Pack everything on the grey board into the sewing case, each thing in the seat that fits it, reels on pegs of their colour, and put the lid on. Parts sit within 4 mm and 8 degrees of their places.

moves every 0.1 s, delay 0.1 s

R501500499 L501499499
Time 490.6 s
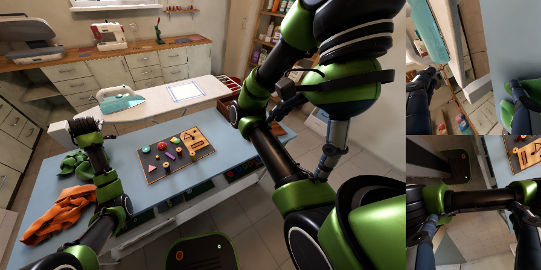C548 R551549296500600500483500599126t500425646i512574647m488574647e543572346 L367632376458554573495579439126t500575645i512426647m488426647e423639284 E490547

R501498499 L500497499
R501494499e500497500 L500494499e500494501
R501488499e500490500 L500488499e500488501
R501481498e500484500 L501481499e500481500
R501475498e500477500 L501474499e500475501
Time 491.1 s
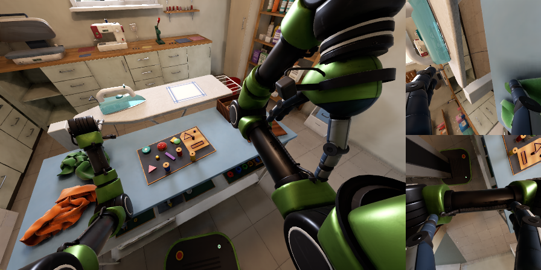C548 R551548296500600500483500599126t500425646i512574647m488574647e543572346 L367631376458554573495579439126t500575645i512426647m488426647e423639284 E490547

R501469498e500471500 L501468499e499471502
R500466499e500468500 L501465499e499469503
R500467499e499469500 L500466499e499469502
R500467499e499469500 L500466499e499469502
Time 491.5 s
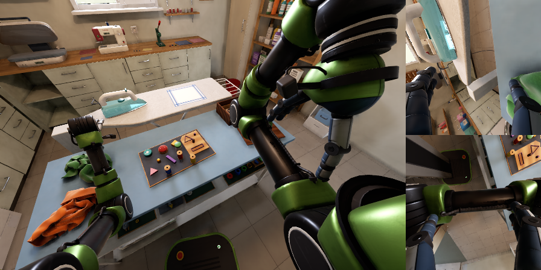C548 R551548296500600500483500599126t500425646i512574647m488574647e543571346 L367631376458554573495579439126t500575645i512426647m488426647e423638284 E490547

R501470499e500472500 L500469499e500470501
R501470499e500472500 L501469499e500470501
R501471499e500474500 L501471499e500470500
R501471499e500473500 L501470499e500470500
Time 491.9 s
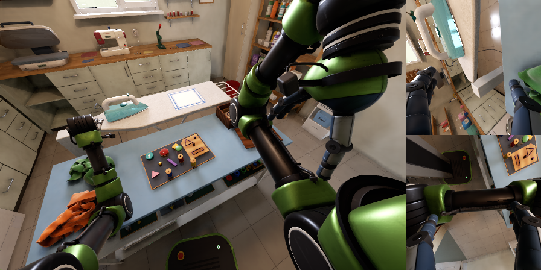C548 R551547296500600500483500599126t500425646i512574647m488574647e543570346 L367630376458554573496579439126t500575645i512426647m488426647e423638284 E490547

R501470498e500472500 L501469499e500469501
R501469498e500471500 L500468499e500469501
R501470498e500472500 L500469499e500469501
R501470499e500472500 L500469499e500469501
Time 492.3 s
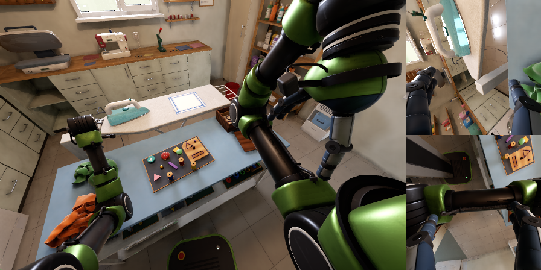C548 R551547296500600500483500599126t500425646i512574647m488574647e543569346 L367630376458554573496579439126t500575645i512426647m488426647e423637284 E490547

R501470499e500473500 L501470499e500470500
R501470499e500473500 L501470499e500470500
R501470499e500472500 L501469499e500470501
R500470498e500472500 L501469499e500470501
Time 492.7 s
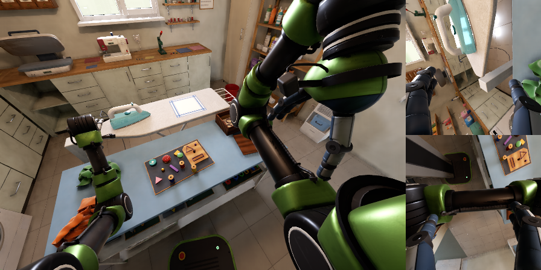C548 R551547296500600500483500599126t500425646i512574647m488574647e543569346 L367630376458554573496579439126t500575645i512426647m488426647e423637284 E490547

R500471498e500473500 L501470499e500470501
R500471498e499473500 L500470499e500470501
R501471499e500474500 L500471499e500470500
R501474499e500476499 L500473499e501471499
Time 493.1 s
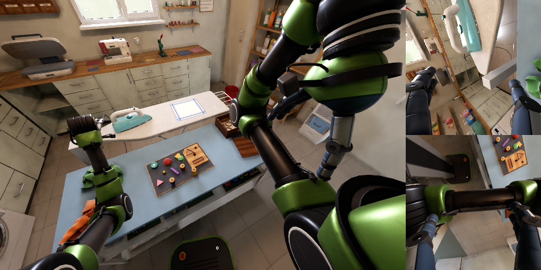C548 R551547296500600500483500599126t500425646i512574647m488574647e543570346 L367630376458554573496579439126t500575645i512426647m488426647e423638284 E490547

R501479499e500481499 L501478499e501474498
R501486499 L501485499e501482498
hold
R501496499
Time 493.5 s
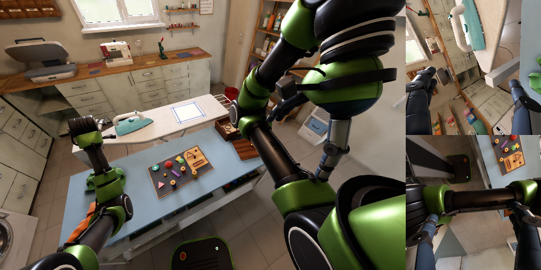C547 R551549296500600500483500599126t500425646i512574647m488574647e543572346 L367631376458554573496579439126t500575645i512426647m488426647e423639284 E490547

hold
hold
hold
hold
R499490503493500500500t500507500i500493500m500493500 L507505498504501502500
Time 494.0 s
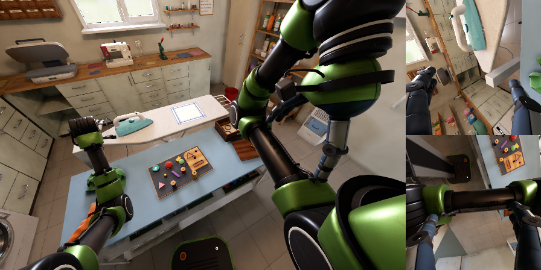C548 R551549296500600500483500599126t500425646i512574647m488574647e543572345 L367632376458554573496579439126t500575645i512426647m488426647e423639283 E490547

R496480508484499499500t500512500i500488500m500488500 L515513497508502503500
R491465515469498499500i500489500m500489500 L525527489508503501500
R486454520456496500500t500510499i500491499m500491499 L533537480505503498500
R480447524447496503500t500507501i500495501m500495501 L538543471501502495500
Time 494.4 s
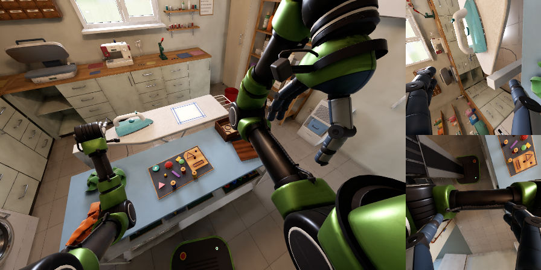C547 R549541299501597475482525595107t500437646i512561647m488561647e542575345 L373638374459549577493583444126t500575645i512426647m488426647e428645276 E490547

R475445525443497505500t500502500i500498500m500498500 L541545465499501494500
R469444526442500508500t500508501i500494501m500494501 L542545461498501493500
R465444526442503511500t500518501i500486501m500486501 L543544458497501493500
R460443527443507514500t500502500i500499500m500499500 L543541455497501493500
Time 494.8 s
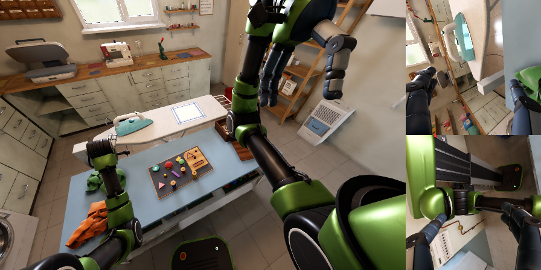C548 R540523305497566425476572565090t500447647i512554648m488554648e541583343 L385652363464552577498582443126t500575645i512426647m488426647e436652261 E490547

R456443530443511516500t500494499i500504499m500504499 L543539453497501493500
R452443536445516517500 L542536451497501492500
R450445543446521517500 L542534450497501492500
R448449553448526516500 L542531448496500492500
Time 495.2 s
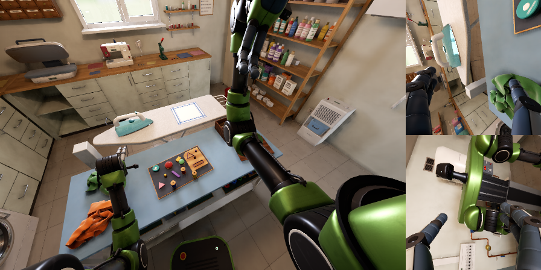C548 R528507313481520404469592525098t500442646i512557647m488557647e539591341 L397662351468557576503581441126t500575645i512426647m488426647e442655249 E490547

R448454562449530515500 L541529446496500493500
R449462572451534513500 L541526444496500493500
R451470581453536511500 L541523442496500493500
R456482588456538508500 L540518440496500492500
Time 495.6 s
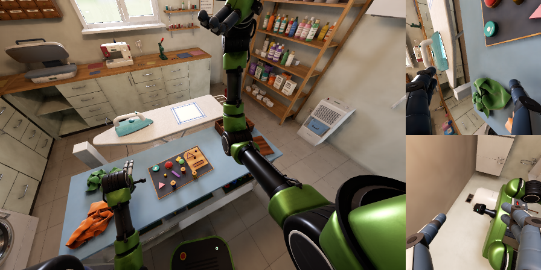C547 R512492333455467417457589488100t500441646i512558647m488558647e538601337 L409672335472562573509578438126t500575645i512426647m488426647e449657232 E490547

R460493593458538505500 L540514439496500492500
R466506595460538501500 L538510439497500492500
R470517596462537499500 L536507441497500493500
R476528595463536496500 L529504450498500494500
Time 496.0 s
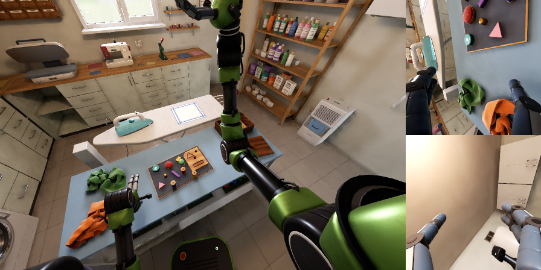C547 R499489362433437460444577471100t500441646i512558647m488558647e538609333 L421676317477567571515574435126t500575645i512426647m488426647e455654213 E490547

R481537593465535494500 L522501461498500496500
R486546590466534492500 L514500476
R490554587467532490500
R495560580469531489500
